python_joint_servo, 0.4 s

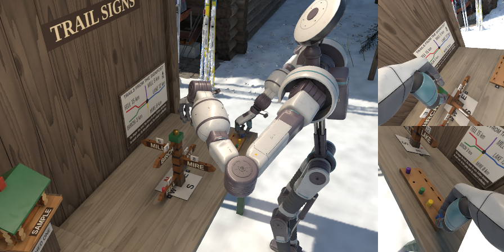R joints 58 70 -98 127 7 -39 64, 409 -228 47, 1 -1 -100, 87 49 1, 3, tips 21 40 153, 24 72 155, 8 54 89. L joints 49 71 -28 131 73 -73 21, 530 280 424, 0 0 -100, -87 49 0, 25, tips 21 -35 153, 30 -80 154, 6 -81 154. Torso joints 553. Base. Camera -112 1559 1347, 38 -74 -56, -90 -43 -3
right.servo_j([1.007, 1.229, -1.716, 2.218, 0.125, -0.689, 1.121])
right.gripper.move(0.003)
right.move_thumb(0.021, 0.040, 0.153)
right.move_index(0.024, 0.072, 0.155)
right.move_middle(0.008, 0.054, 0.089)
left.servo_j([0.850, 1.247, -0.496, 2.292, 1.270, -1.279, 0.372])
left.gripper.move(0.025)
left.move_thumb(0.021, -0.035, 0.153)
left.move_index(0.030, -0.080, 0.154)
left.move_middle(0.006, -0.081, 0.154)
torso.move(0.553)
base.move(0.000, 0.000, 0.000)

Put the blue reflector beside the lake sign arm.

right.servo_j([1.049, 1.228, -1.700, 2.277, 0.188, -0.766, 1.113])
right.gripper.move(0.000)
right.move_thumb(0.023, 0.054, 0.149)
right.move_index(0.026, 0.059, 0.150)
right.move_middle(0.008, 0.054, 0.083)
left.servo_j([0.850, 1.247, -0.496, 2.291, 1.271, -1.279, 0.370])
